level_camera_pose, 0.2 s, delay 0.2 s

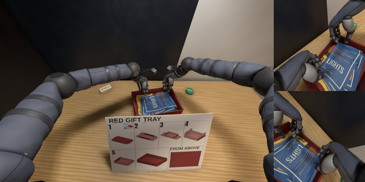R 205 546 496, -7 93 -36, -35 32 88, 23, tips 15 28 124, 21 66 125, 4 66 125, -12 66 122, -28 68 109. L 58 546 467, 20 92 -35, -25 -30 -92, 23, tips 15 -28 125, 21 -65 125, 4 -66 125, -13 -66 122, -27 -67 110. Base. Head 0 49. Camera 1441, 0 75 66, 100 0 0
R551636374493593464465532588023t500500500i500500500m500500500r500500500l500500500 L514637367520592465475470408023t500500500i500500500m500500500r500500500l500500500 B500500500 E500500

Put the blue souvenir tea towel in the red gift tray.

R551633374493593465464530588023i500501500l501499499 L515633367520592467475472407023r500501500 E500501
